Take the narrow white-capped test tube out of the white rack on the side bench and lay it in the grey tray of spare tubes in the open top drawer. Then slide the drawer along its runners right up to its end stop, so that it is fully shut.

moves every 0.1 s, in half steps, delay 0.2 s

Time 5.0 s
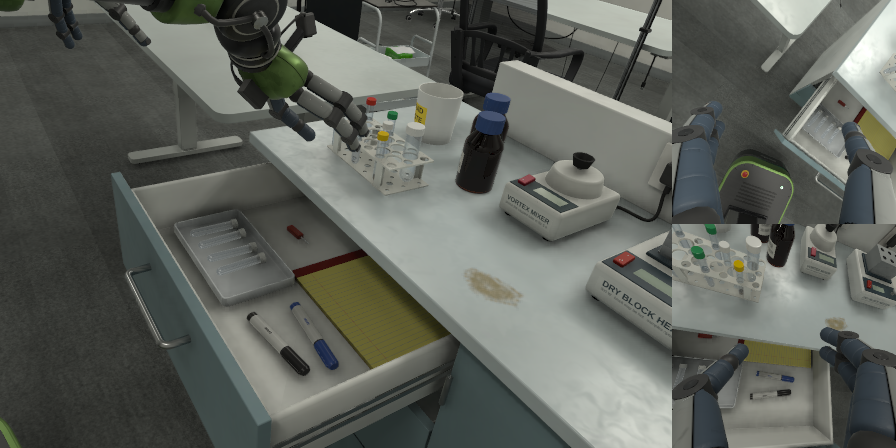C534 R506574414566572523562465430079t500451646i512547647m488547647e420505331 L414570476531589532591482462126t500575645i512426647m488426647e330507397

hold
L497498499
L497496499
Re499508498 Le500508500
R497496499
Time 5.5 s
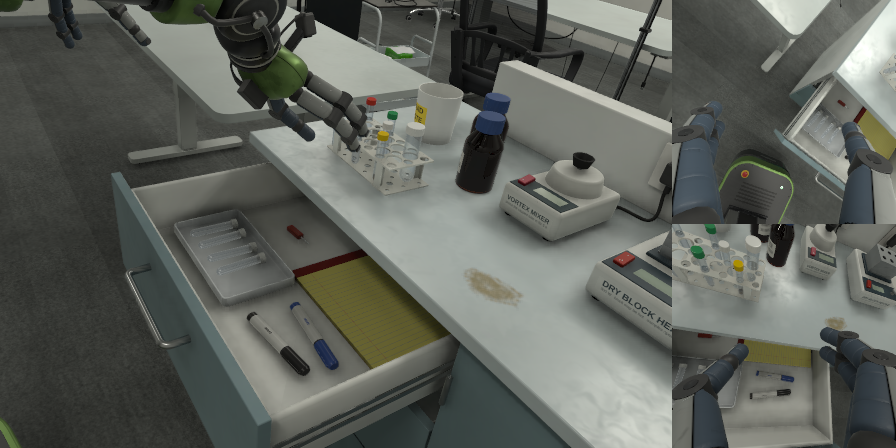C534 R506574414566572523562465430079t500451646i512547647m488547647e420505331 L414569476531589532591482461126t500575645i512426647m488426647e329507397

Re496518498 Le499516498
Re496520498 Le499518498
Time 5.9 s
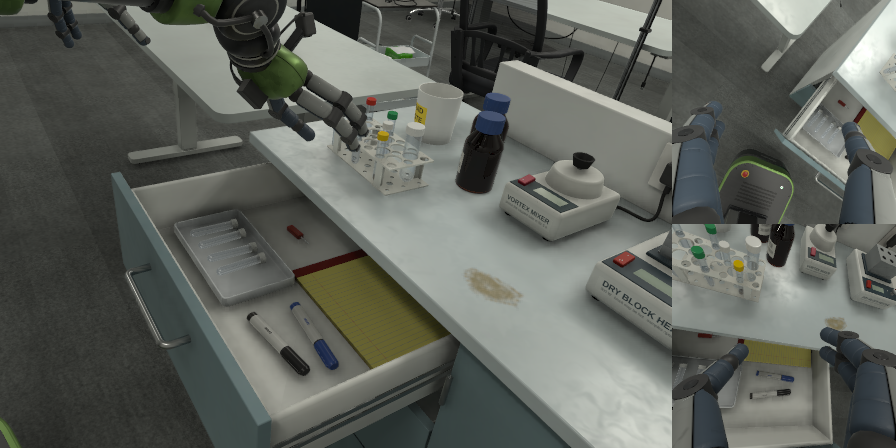C534 R506574414566572523562465430079t500451646i512547647m488547647e419507330 L414569476531589532591482461126t500575645i512426647m488426647e329509397

Re496528498 Le499528498
Re496532498 L499498498e499530498
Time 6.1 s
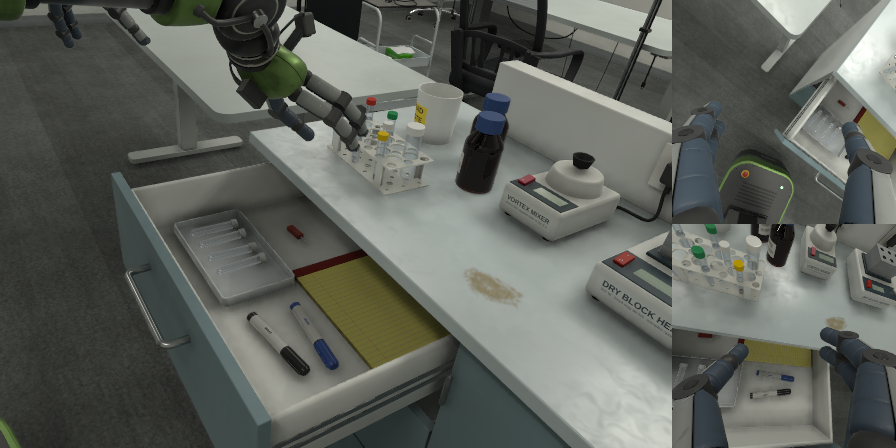C534 R505574414566572523562465430079t500451646i512547647m488547647e419509330 L414569476531589532591482462126t500575645i512426647m488426647e329511397

Re496534498 Le499534498
Re496538498 Le499536498
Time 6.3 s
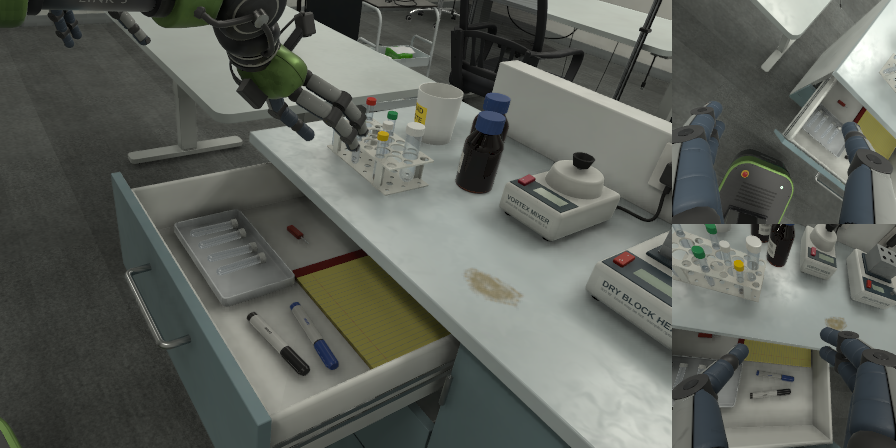C534 R506574414566572523563465430079t500451646i512547647m488547647e418512329 L414569476531589532591482461126t500575645i512426647m488426647e329513396

Re496540498 Le500540500
Re496544498 Le500542500
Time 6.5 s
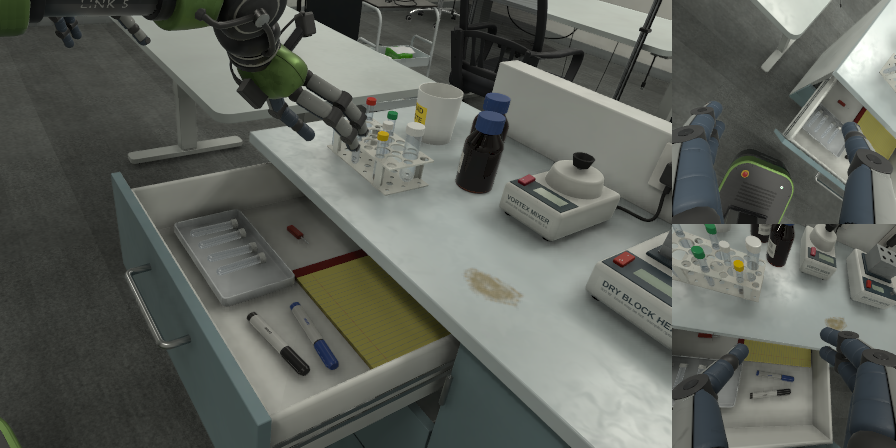C534 R506574414566572523563465430079t500451646i512547647m488547647e418515329 L414569476531589532591482461126t500575645i512426647m488426647e329516396

Re496546498 Le501546502
Re497548499 Le501548502
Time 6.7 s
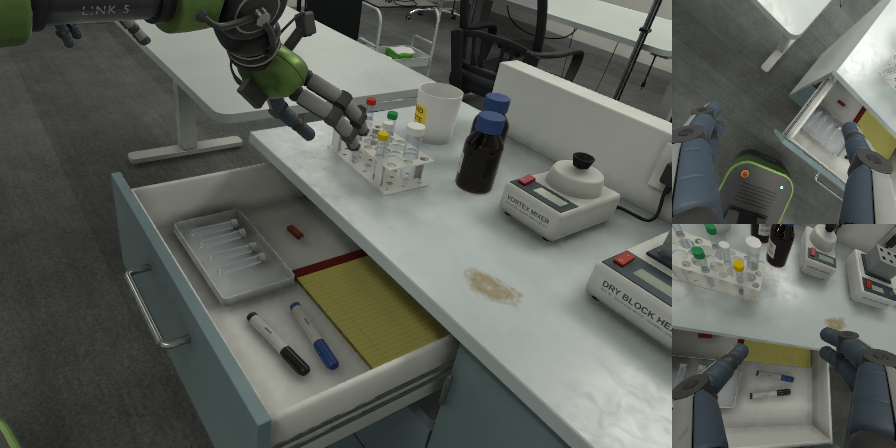C534 R506574414566572523562465430079t500451646i512547647m488547647e418518329 L414569476531589532590482461126t500575645i512426647m488426647e329519396

Re499550498 Le502550503
Re500552500 Le502552503
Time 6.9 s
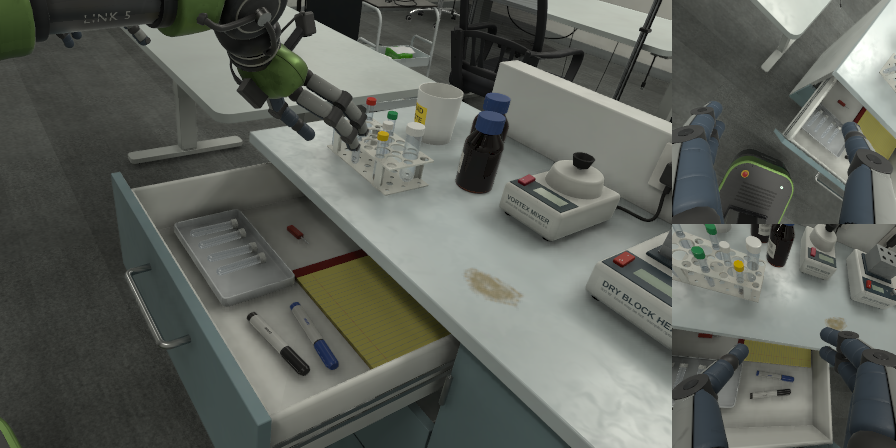C534 R506574414566572523563465430079t500451646i512547647m488547647e418522329 L414569476531589532590482461126t500575645i512426647m488426647e329523396

Re500554500 Le503554505
Re501556502 Le504556507
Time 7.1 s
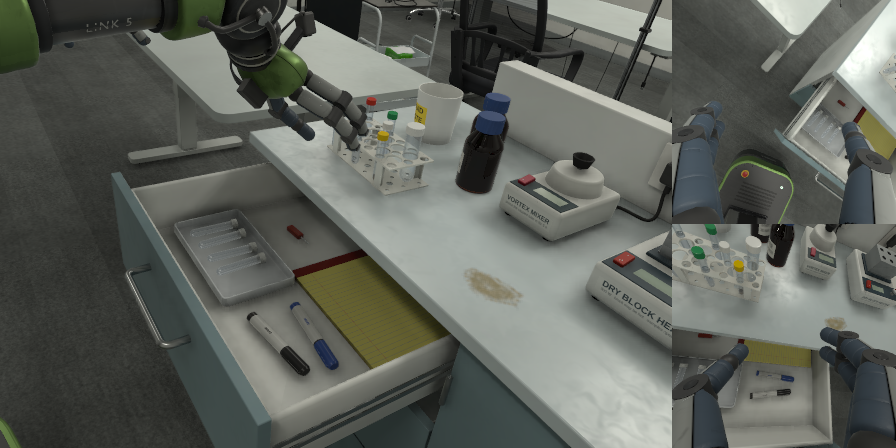C534 R506574414566572523563465430079t500451646i512547647m488547647e417526328 L414569476531589532590482461126t500575645i512426647m488426647e329527396

Re502556503 Le507558508
Re505556504 Le508558509
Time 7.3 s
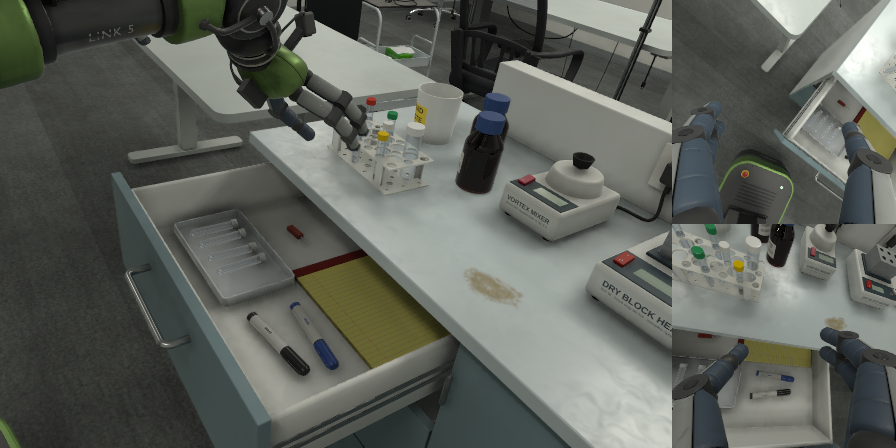C534 R506574414566572523563465430079t500451646i512547647m488547647e417530328 L414569476531589532591482461126t500575645i512426647m488426647e329531396

Re505556504 Le508558509
Re506556506 L499498498e509558511
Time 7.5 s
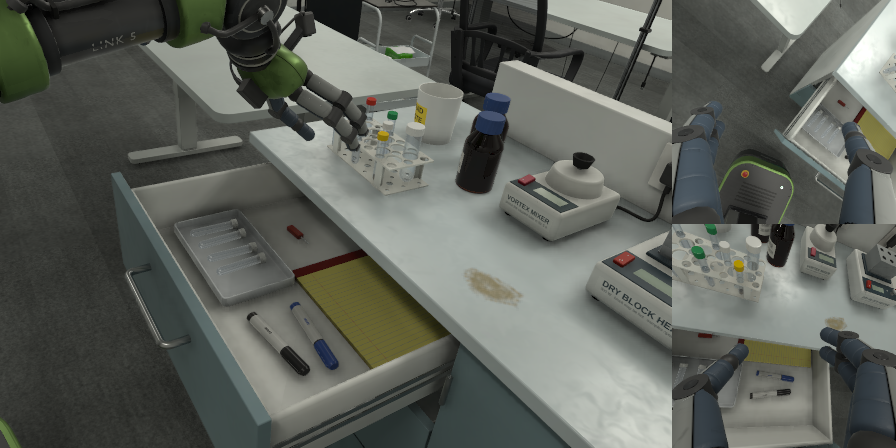C534 R506574414566572523563465430079t500451646i512547647m488547647e418535329 L414569476531589532590482461126t500575645i512426647m488426647e329536397

Re507556508 Le510558513
Re507556508 Le511558515
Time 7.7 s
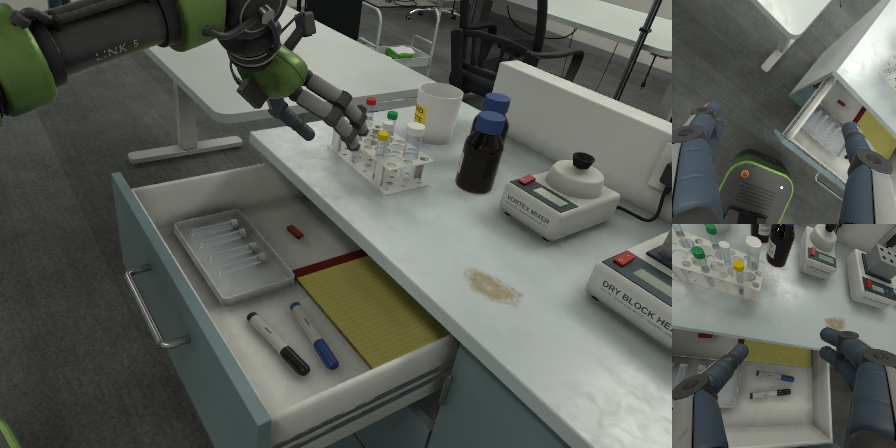C534 R506574414566572523563465430079t500451646i512547647m488547647e418539329 L414569476531589532590482461126t500575645i512426647m488426647e330541397

Re509556508 L499498498e512558516
Re510556510 Le513558518
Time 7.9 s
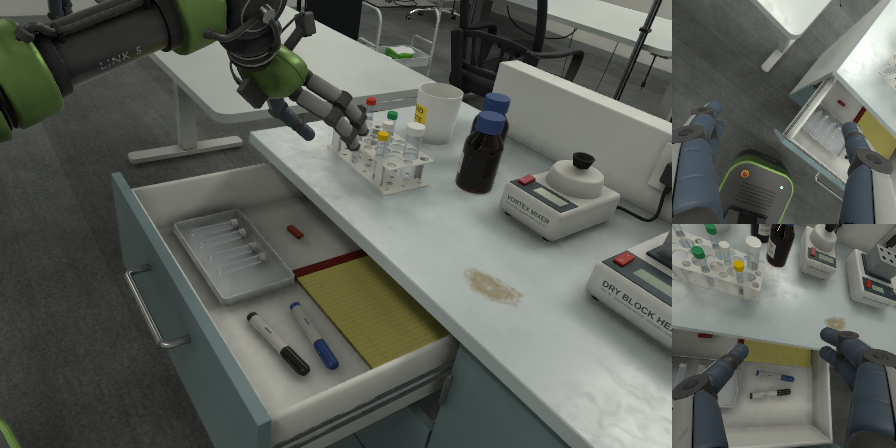C534 R506574413566572523563465430079t500451646i512547647m488547647e418544329 L414569476531589532591482461126t500575645i512426647m488426647e330545398

Re511556512 Le514558520
Re511556512 Le514558520
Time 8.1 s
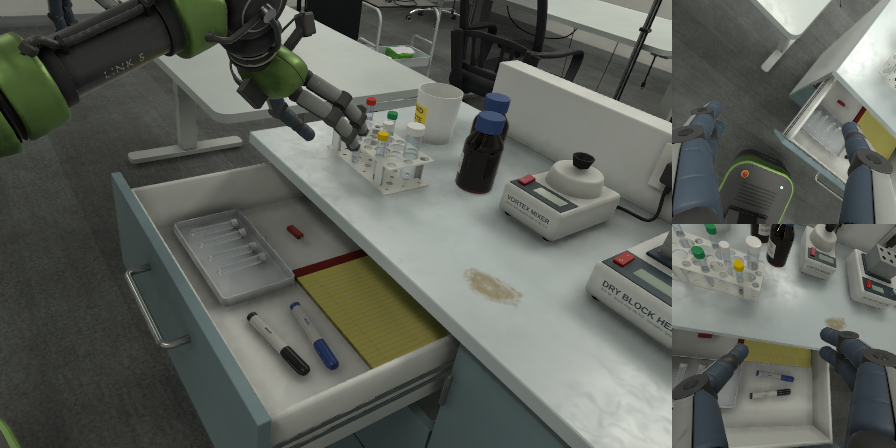C534 R506574414566572523562465430079t500451646i512547647m488547647e419548330 L414569476531589532590482461126t500575645i512426647m488426647e331550400

Re512554514 Le516556520
Re512552514 Le517556522
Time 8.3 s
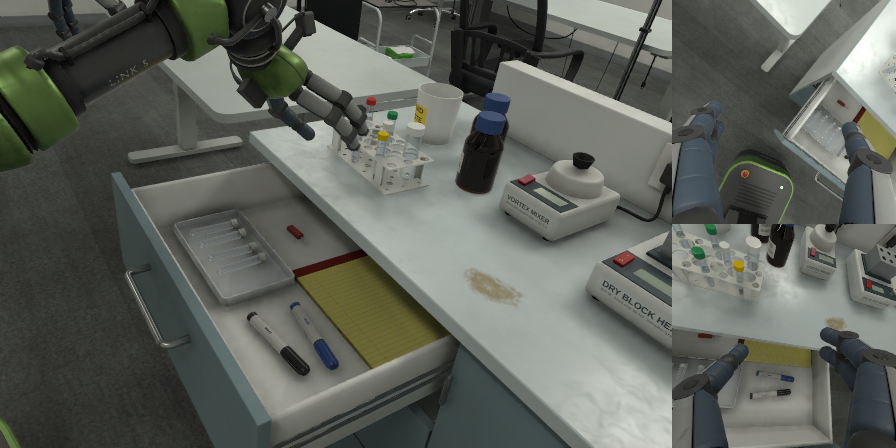C534 R506574414566572523563465430079t500451646i512547647m488547647e420553331 L414569476531589532590482461126t500575645i512426647m488426647e332554401

Re515552514 Le517554522
Re516552516 Le518554524
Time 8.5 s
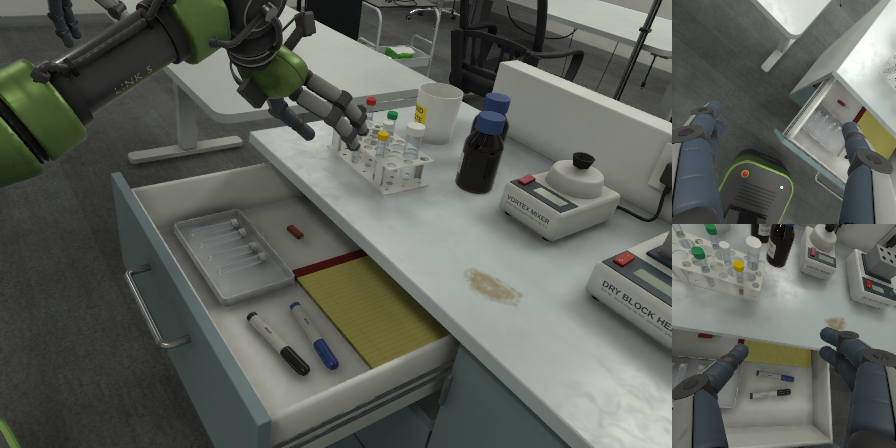C534 R506574414566572523563465430079t500451646i512547647m488547647e421557332 L414569476531589532590482461126t500575645i512426647m488426647e334559402

Re516552516 Le519554526
Re517552518 Le521554527
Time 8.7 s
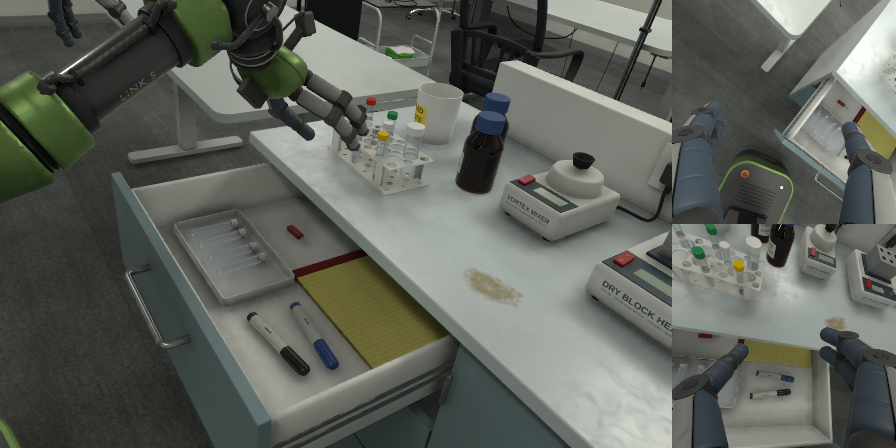C534 R506574414566572523563465430079t500451646i512547647m488547647e422561333 L414569476531589532591482461126t500575645i512426647m488426647e335563404

Re518550519 Le522552529
Re520550518 Le522552529
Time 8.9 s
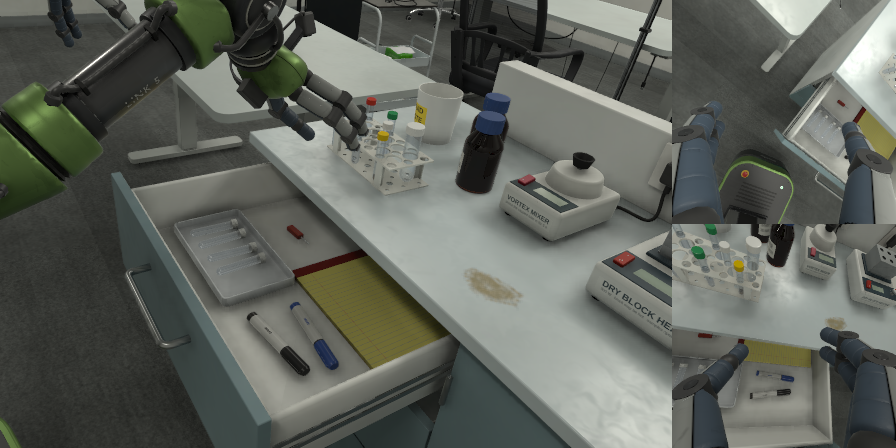C534 R506574414566572523563465430079t500451646i512547647m488547647e424565334 L414569476531589532591482462126t500575645i512426647m488426647e336567406

Re521548520 Le523550531
Re521548520 Le524550533
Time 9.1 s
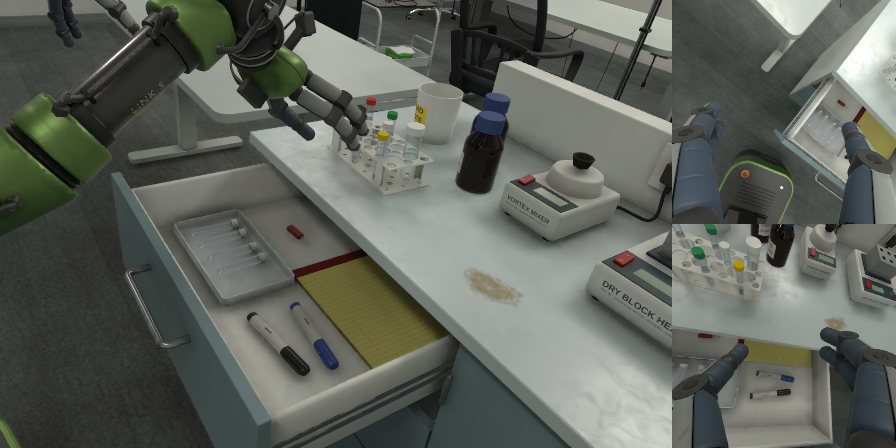C534 R506574414566572523563465430079t500451646i512547647m488547647e425569336 L414569476531589532591482462126t500575645i512426647m488426647e338571408

Re522548522 L499500498e524548533
Re522546522 Le526548533
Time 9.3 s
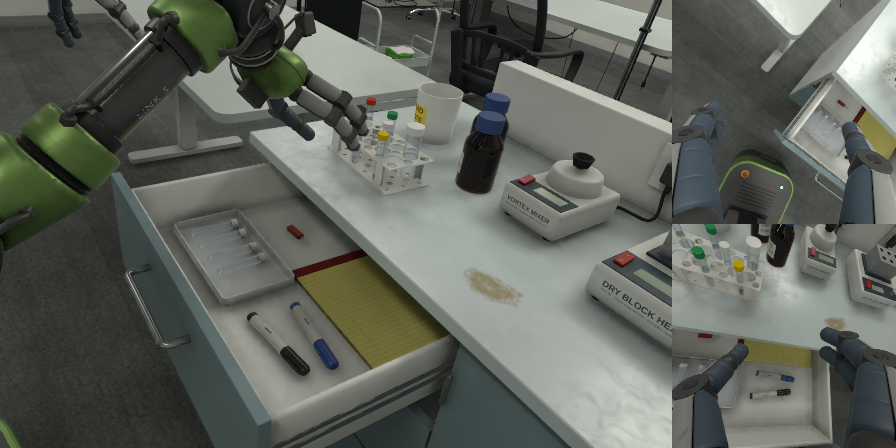C534 R506574414566572523562465430079t500451646i512547647m488547647e427573337 L414569476531589532590482461126t500575645i512426647m488426647e340575411

Re523546524 Le527546535
Re523544524 Le528546537
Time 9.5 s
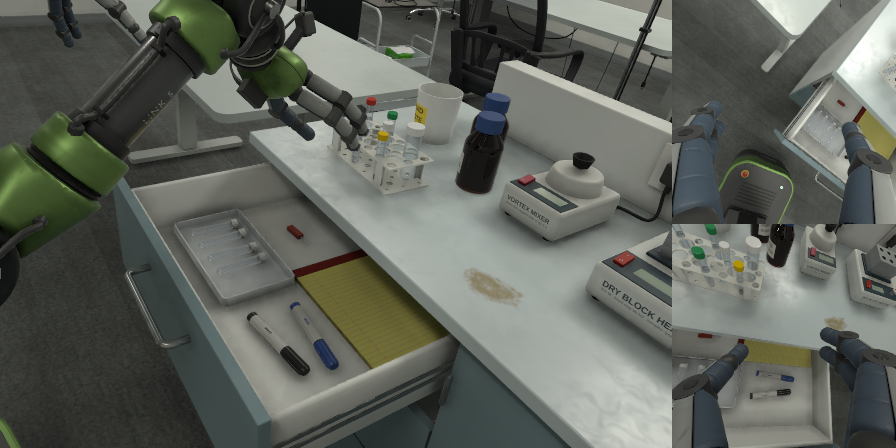C534 R506574414566572523563465430079t500451646i512547647m488547647e428577339 L414569476531589532590482461126t500575645i512426647m488426647e342579413

Re524544525 Le528544537
Re523540524 Le527540535
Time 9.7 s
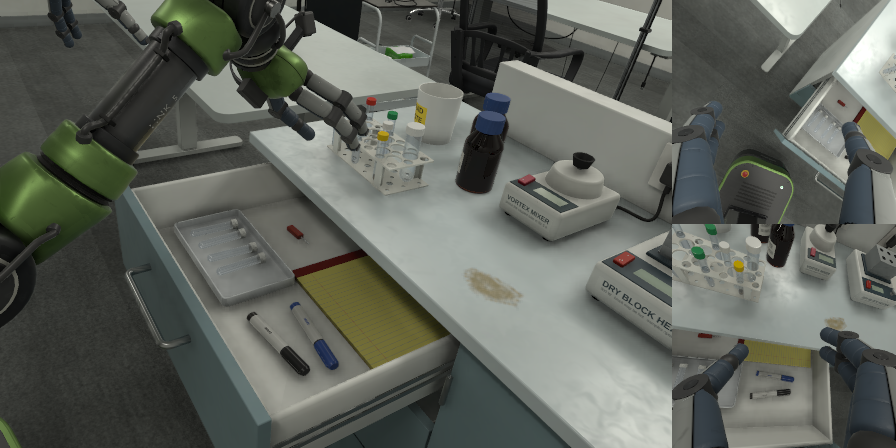C534 R506574414566572523562465430079t500451646i512547647m488547647e430580341 L414569476531589532591482461126t500575645i512426647m488426647e344583416

Re522534522 Le524534533
Re518530519 Le522530529
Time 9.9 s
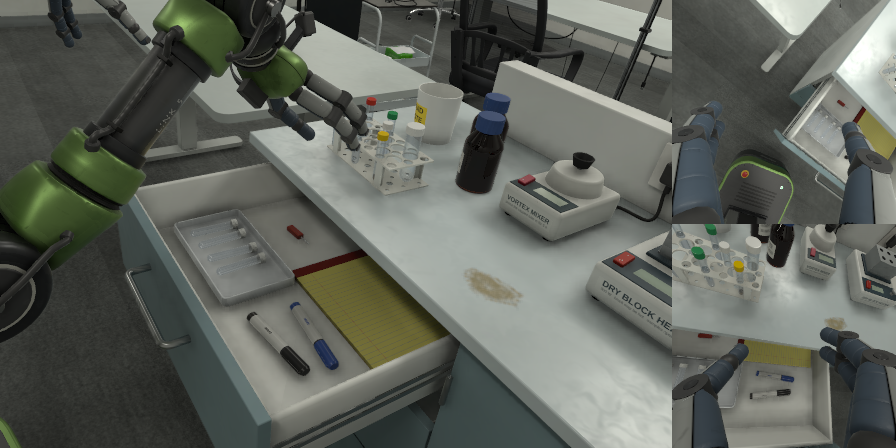C534 R506574414566572523562465430079t500451646i512547647m488547647e432583342 L414569476531589532590482461126t500575645i512426647m488426647e346586419

R499500498e517526518 Le519526526
Re515524514 Le518522524
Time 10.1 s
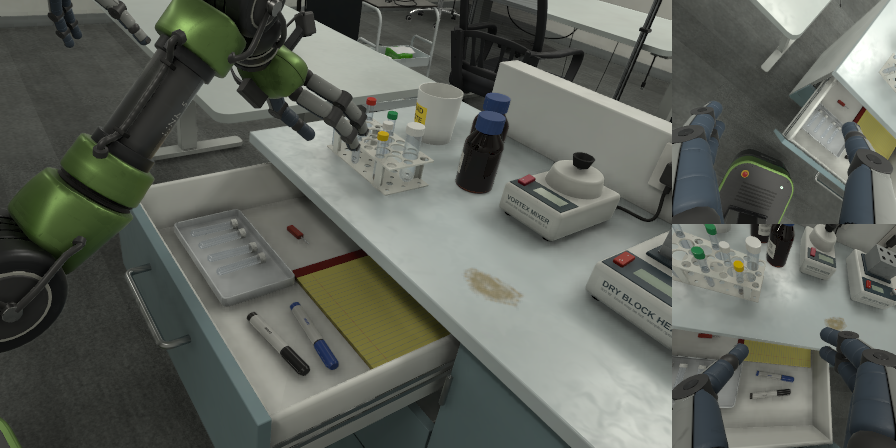C534 R506574414566572523562465430079t500451646i512547647m488547647e434586344 L414569476531589532590482461126t500575645i512426647m488426647e348589421

Re512522514 Le516520520
Re512518514 L499502498e514518520
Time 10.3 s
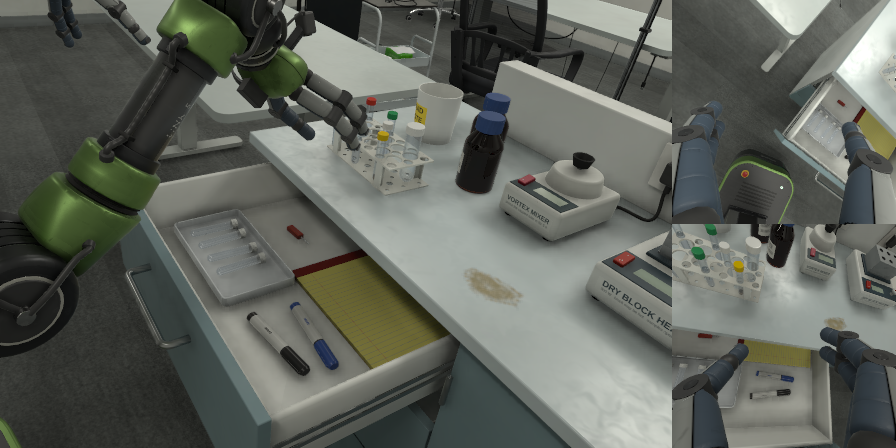C534 R506574414566572523562465430079t500451646i512547647m488547647e435588345 L414569476531589532590482462126t500575645i512426647m488426647e349591423

Le512516516
hold
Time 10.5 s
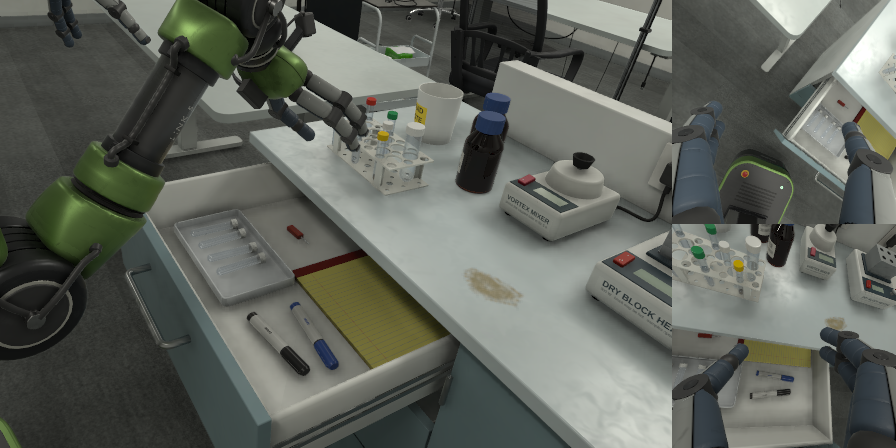C534 R506574414566572523562465430079t500451646i512547647m488547647e436589346 L414569476531589532591482461126t500575645i512426647m488426647e350592425

Re507510508 Le509510511
hold
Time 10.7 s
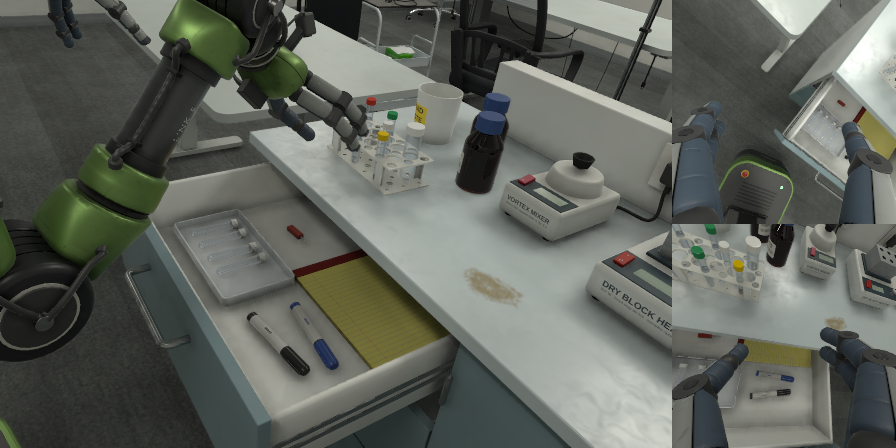C534 R506574414566572523563465430079t500451646i512547647m488547647e437591347 L414569476531589532591482462126t500575645i512426647m488426647e351593426

hold
Re503506505 Le504504507
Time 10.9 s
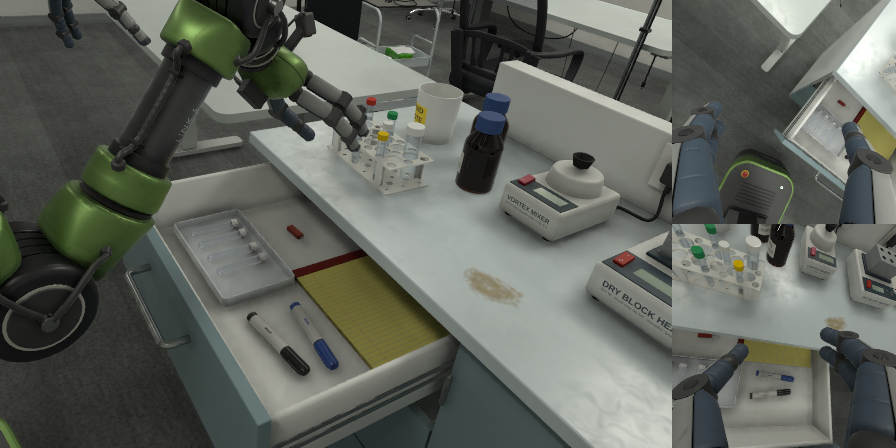C534 R506574414566572523563465430079t500451646i512547647m488547647e437591348 L414569476531589532591482461126t500575645i512426647m488426647e351594426

hold
hold
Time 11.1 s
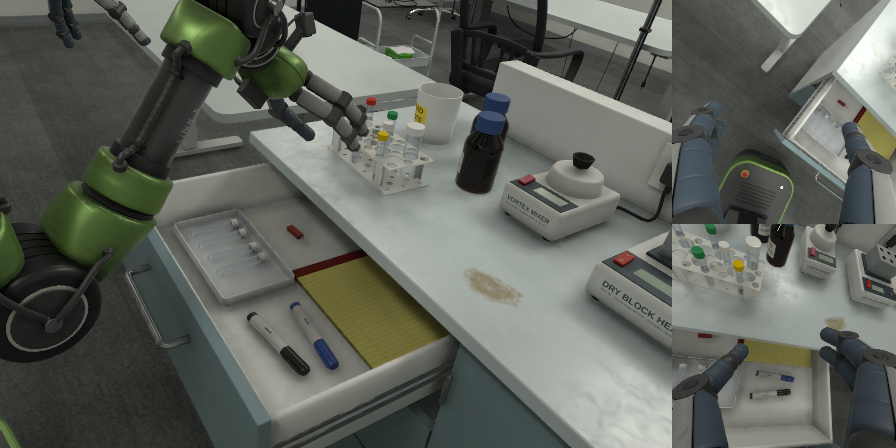C534 R506574414566572523562465430079t500451646i512547647m488547647e438591348 L414569476531589532591482461126t500575645i512426647m488426647e352594427

hold
hold
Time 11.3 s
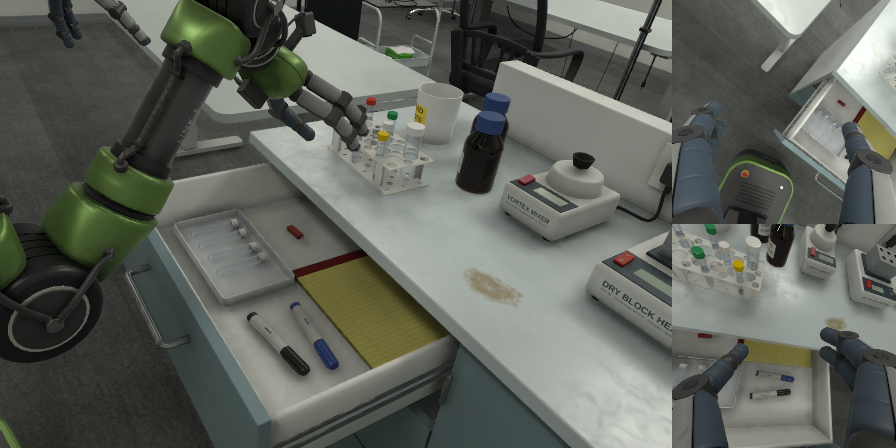C534 R506574414566572523562465430079t500451646i512547647m488547647e438592348 L414569476531589532590482461126t500575645i512426647m488426647e352595427

R496500514502506496500t500503500i500497500m500497500
R492502530507510492500t500511500i500489500m500489500
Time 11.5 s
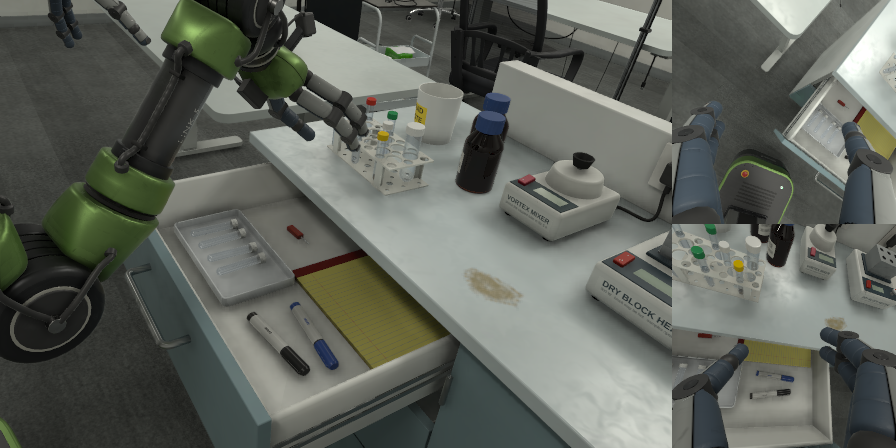C534 R506574414566572523562465430079t500451646i512547647m488547647e438592348 L414569476531589532590482461126t500575645i512426647m488426647e352595427

R488504555513518486500i500489500m500489500
R485504574517524481500t500511500i500488500m500488500
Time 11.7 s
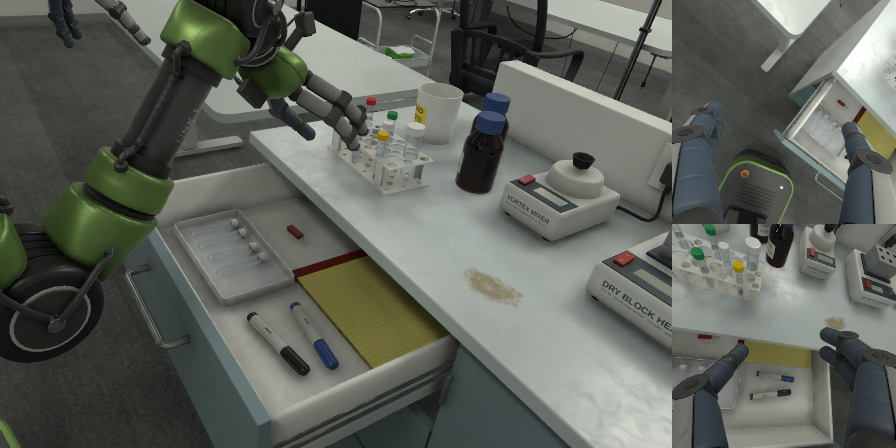C534 R505574415567570522560465428073t500454646i512544647m488544647e437592349 L414569476531589532591482461126t500575645i512426647m488426647e352595427

R484504588519530477500t500512500i500488500m500488500
R483504595522532474500t500512500i500488500m500488500
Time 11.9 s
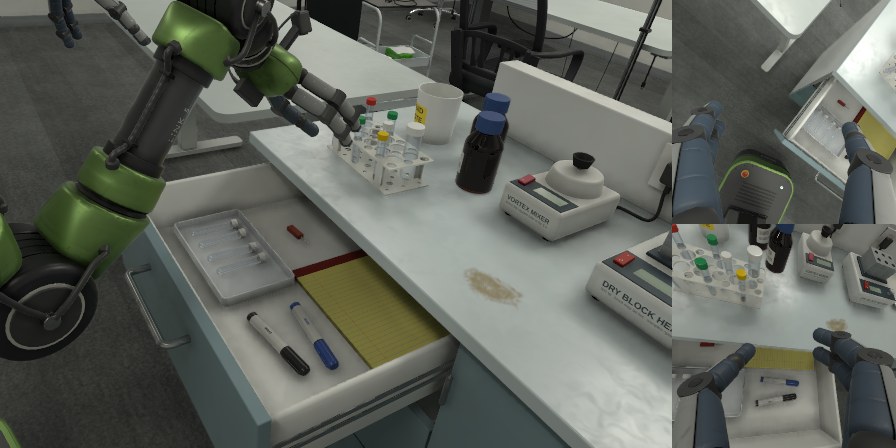C534 R505575420572567521554466424058t500462646i512537647m488537647e434593350 L414569476531589532591482461126t500575645i512426647m488426647e352595427

R484504600523534473500t500513500i500487500m500487500
R486506600523532473500t500505499i500496499m500496499
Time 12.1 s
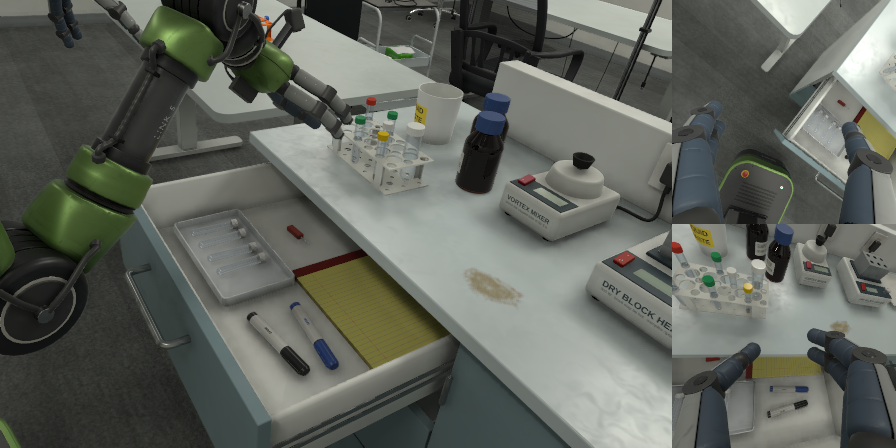C534 R504575428577561517545466417043t500469646i512530647m488530647e431593352 L414569476531589532591482461126t500575645i512426647m488426647e352595427

R493506599523532473500t500514495i500489497m500489497
R502506596523532473500t500503499i500498499m500498499
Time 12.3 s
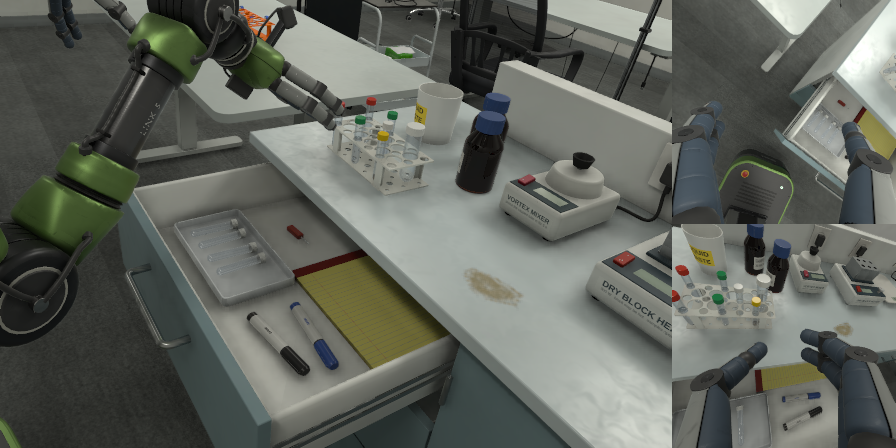C534 R503575436583554513534469411031t500475646i512524647m488524647e428593354 L414569476531589532591482461126t500575645i512426647m488426647e352595427

R515506590523532473500t500511497i500491498m500491498
R527506586523532473500t500498502i500500501m500500501
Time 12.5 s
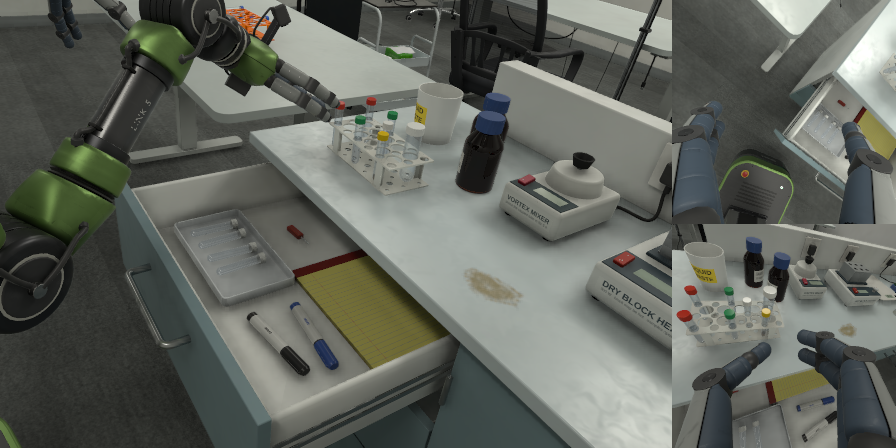C534 R503576443588547509524472407021t500481643i512520645m488520645e426592357 L414569476531589532591482461126t500575645i512426647m488426647e352595427

R542506580523532473500t500503500i500497500m500497500
R553508576524532474500t500495502i500503501m500503501
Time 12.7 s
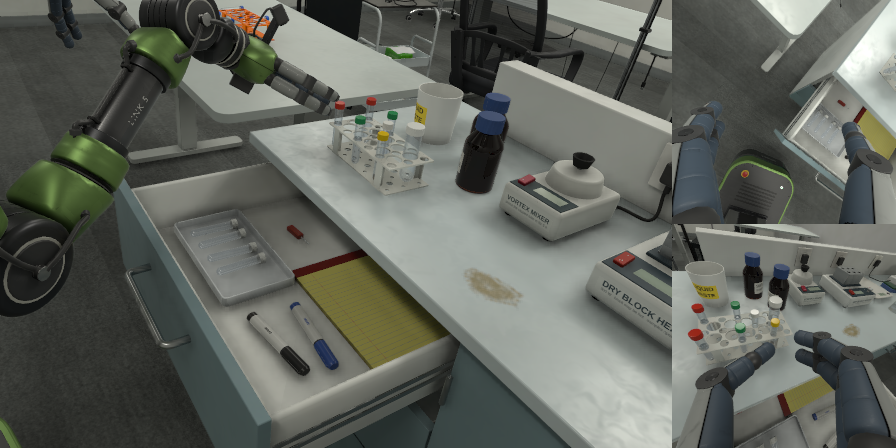C534 R505576450591540503513477404016t500484643i512517645m488517645e425590361 L414569476531589532591482461126t500575645i512426647m488426647e352595427

R565508569523530475500i500502501m500502501
R570508561521530476500 L499498498
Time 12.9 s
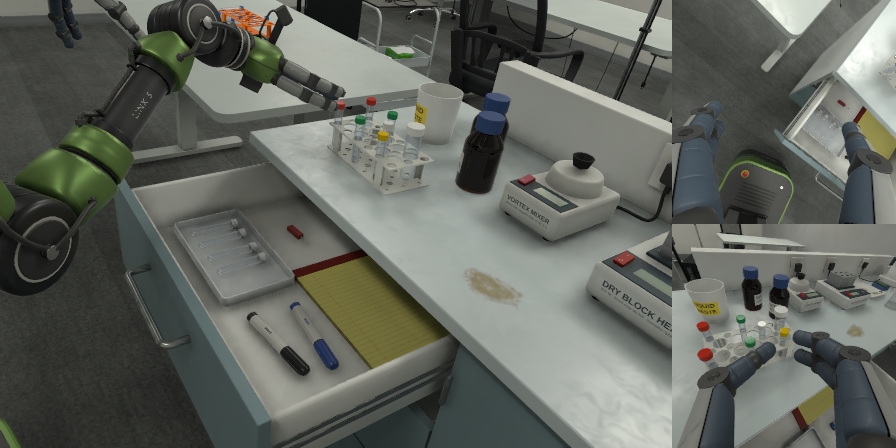C534 R509577456594534497503482402018t500482644i512518646m488518646e426587366 L414569476531589532591482462126t500575645i512426647m488426647e352595427

R564506546517524481500
R550504534513516486500
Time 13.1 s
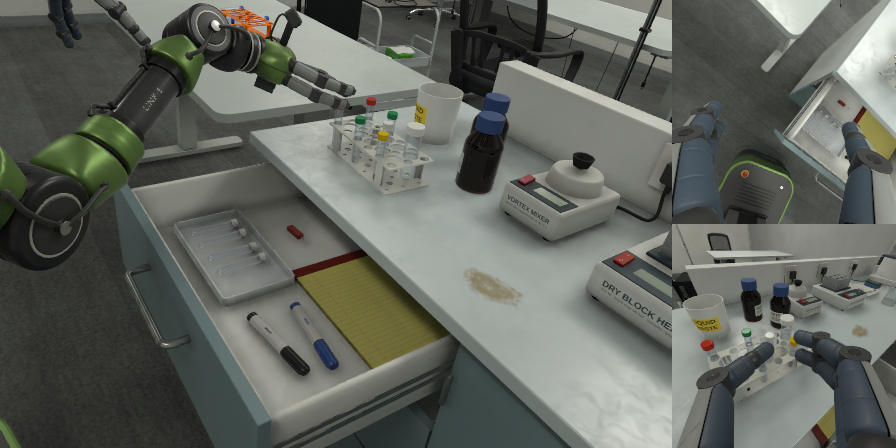C534 R514578462596528490493488401023t500479645i512520646m488520646e428582372 L414569476531589532591482462126t500575645i512426647m488426647e352595427

R532502519508510491500
R518500508
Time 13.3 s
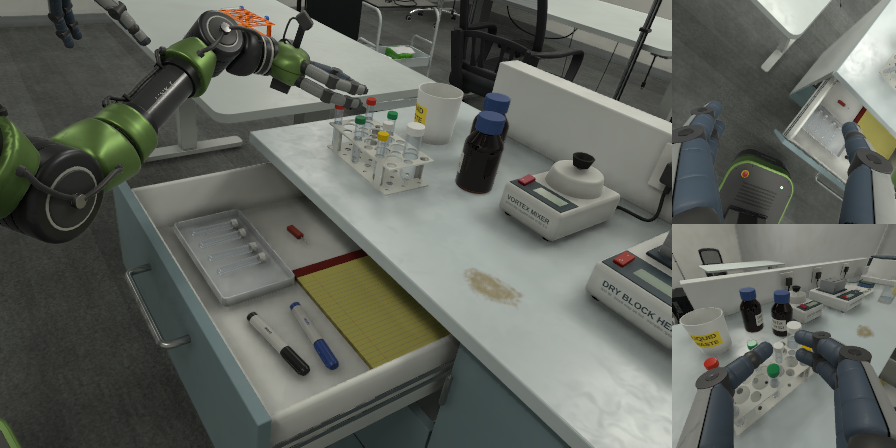C534 R518578465596524486487492401024t500479645i512520647m488520647e430578377 L414569476531589532591482462126t500575645i512426647m488426647e352595427

hold
hold
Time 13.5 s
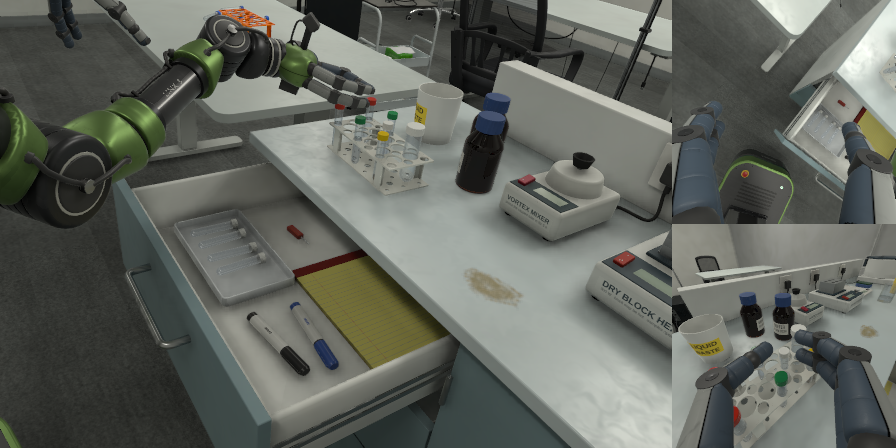C534 R520578466596522484485494401024t500479645i512520647m488520647e431576378 L414569476531589532590482461126t500575645i512426647m488426647e352595427

hold
hold
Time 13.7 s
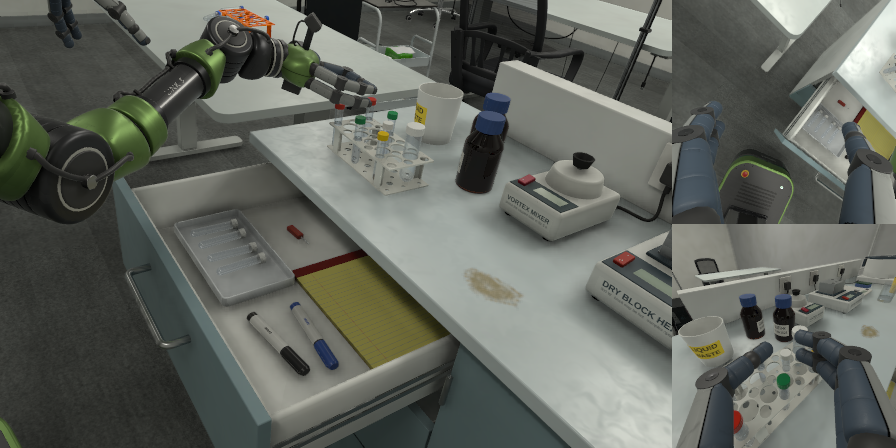C534 R521578466596522484485494401024t500479645i512520647m488520647e431576379 L414569476531589532590482461126t500575645i512426647m488426647e352595427

hold
R511516496
R524534493498500501500
R533550490
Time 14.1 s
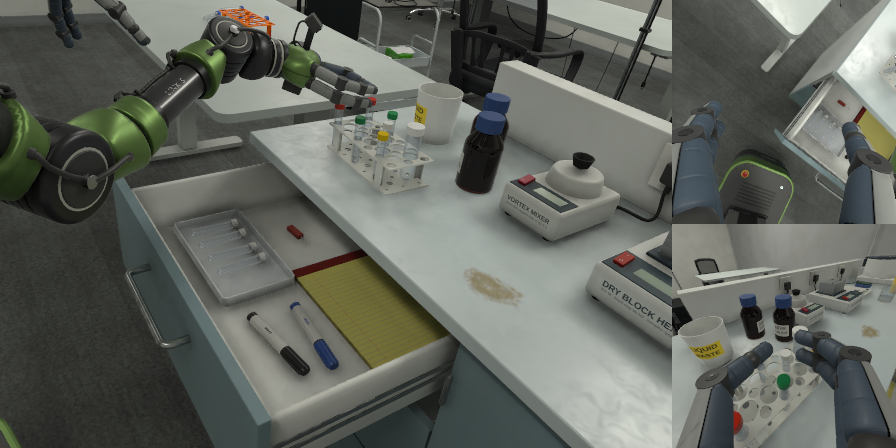C534 R521578466596522484485494401024t500479645i512520647m488520647e432576379 L414569476531589532590482461126t500575645i512426647m488426647e352595427

R536554491
R534552492
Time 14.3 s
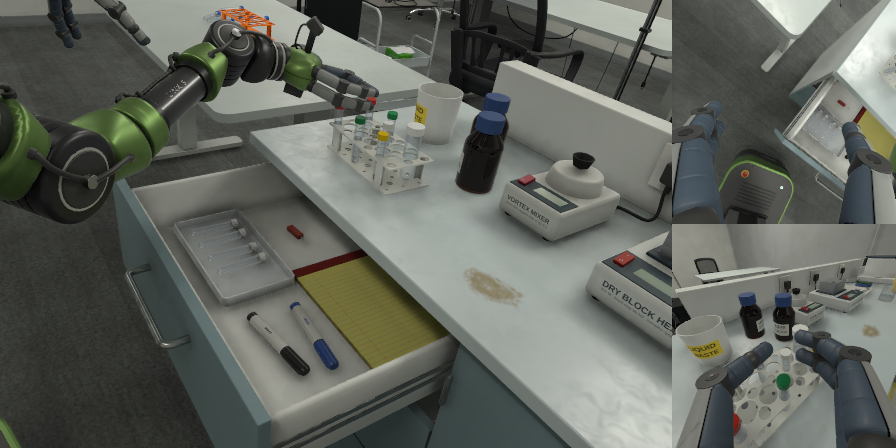C534 R523581466596522484485494401024t500479645i512520647m488520647e433576378 L414569476531589532590482461126t500575645i512426647m488426647e352595427

R528546493
R522540494
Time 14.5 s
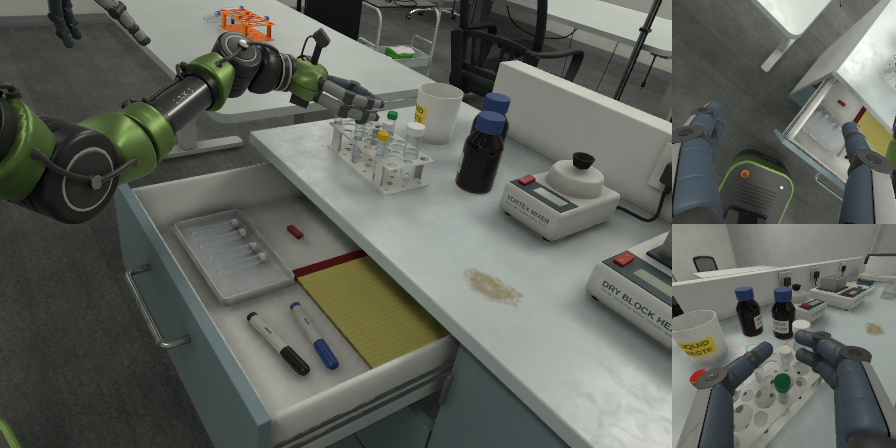C534 R526586465596522483484493401024t500479645i512520647m488520647e434575378 L414569476531589532590482461126t500575645i512426647m488426647e352595427

R518534494499498503500
R513522495
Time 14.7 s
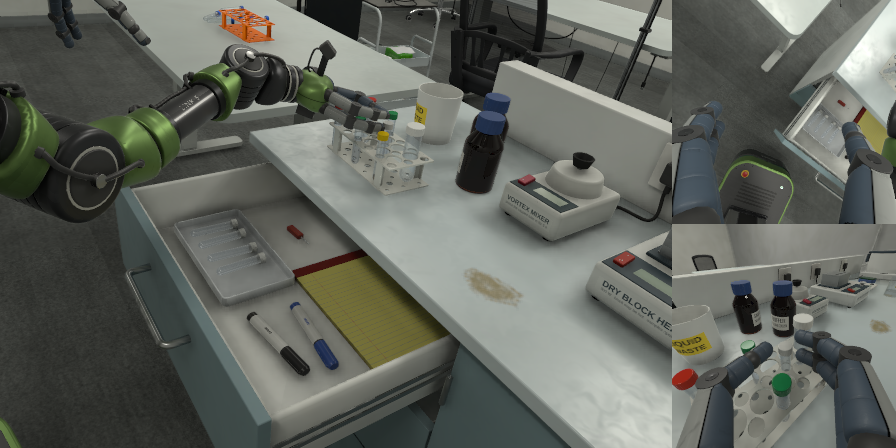C534 R528589465596522483485494401024t500479645i512520647m488520647e435575378 L414569476531589532590482461126t500575645i512426647m488426647e352595427

hold
R502502496500500500500
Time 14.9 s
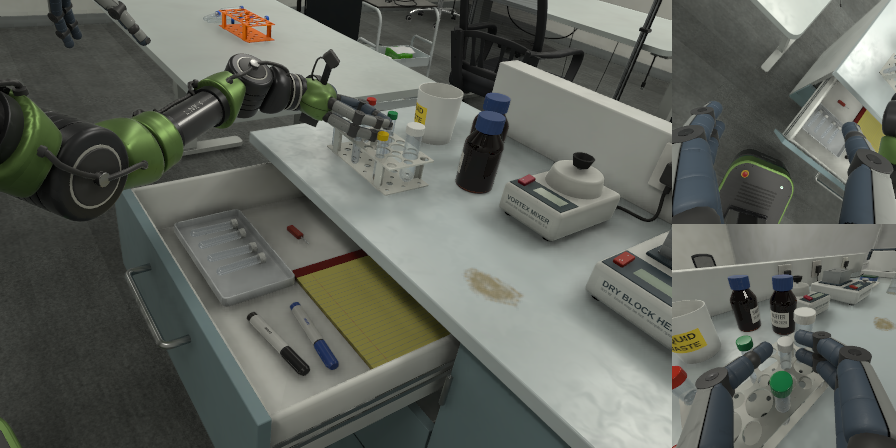C534 R530592465596522484485493401024t500479645i512520647m488520647e436574378 L414569476531589532590482461126t500575645i512426647m488426647e352595427

hold
R499500498
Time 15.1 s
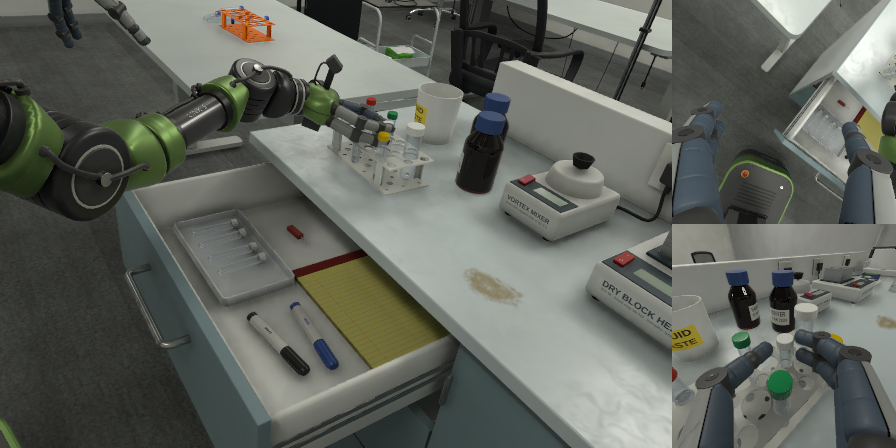C534 R530593465596523484485493401024t500479645i512520647m488520647e436574378 L414569476531589532590482461126t500575645i512426647m488426647e352595427

hold
hold
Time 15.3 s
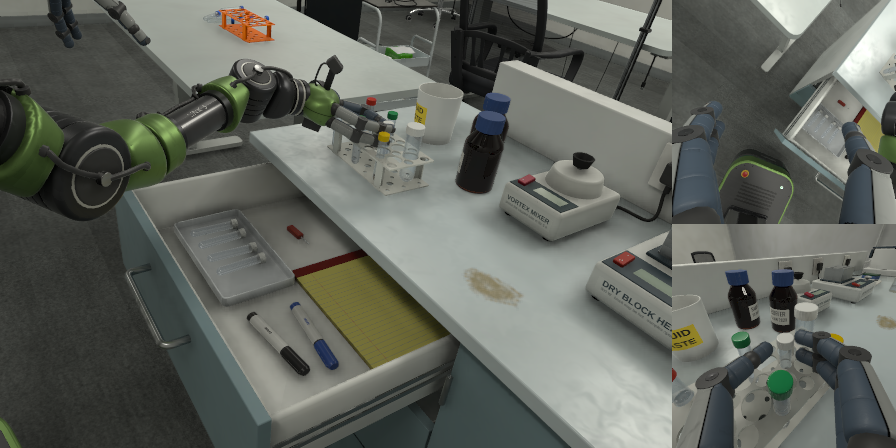C534 R530593465596523484485493401024t500479645i512520647m488520647e436574378 L414569476531589532590482461126t500575645i512426647m488426647e352595427

hold
Rt500505500i500495500m500495500
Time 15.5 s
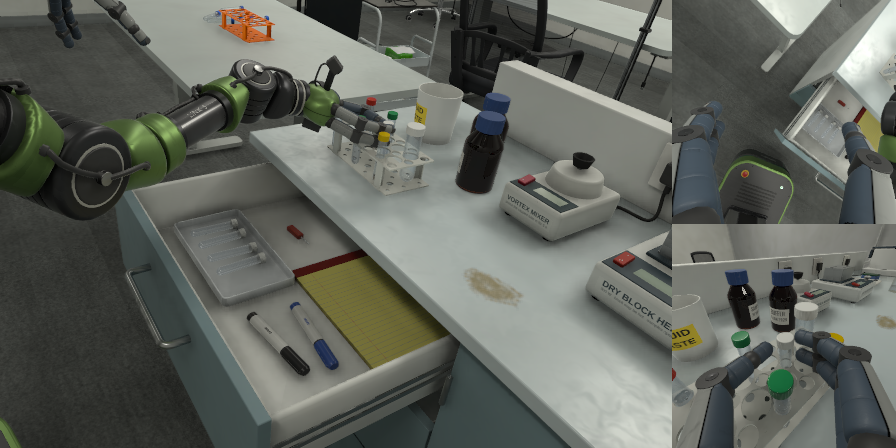C534 R530594465596523484485493401024t500479645i512520647m488520647e436574379 L414569476531589532590482461126t500575645i512426647m488426647e352595427

hold
Ri500495500m500495500
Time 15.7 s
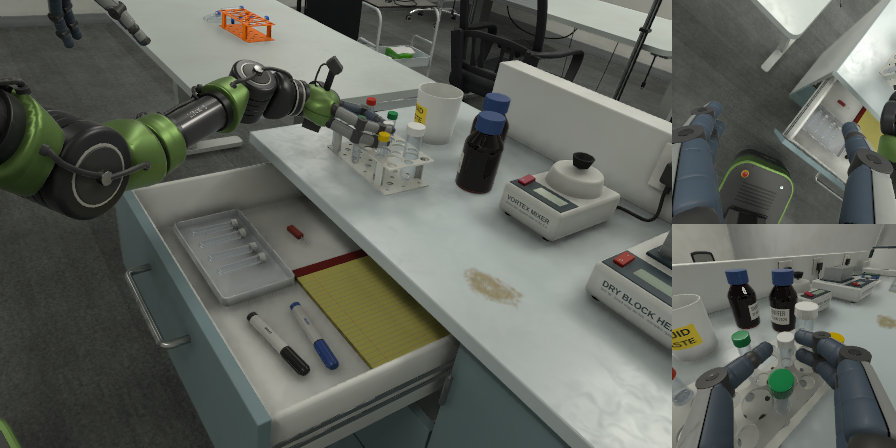C534 R530594465596523484485493401023t500479645i512520647m488520647e436574379 L414569476531589532590482461126t500575645i512426647m488426647e352595427

Rt500505500i500495500m500495500
Rt500505500i500495500m500495500
